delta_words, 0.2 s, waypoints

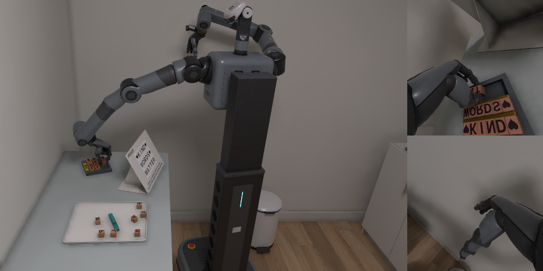R -29 408 1979, 0 100 0, -32 0 95, 96, tips 17 -13 122, 29 106 123, 6 107 125, -18 107 121. L -454 927 1586, 0 100 0, -74 0 -67, 8, tips 16 -29 124, 25 -61 125, 6 -45 63, -13 -42 57. Base. Camera 959, 4 42 91, 100 -8 0

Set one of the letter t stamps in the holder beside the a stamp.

R left 1 L down 1 tipaway 0 close 8t502492498i499507498m500501501r500500500 B500500500
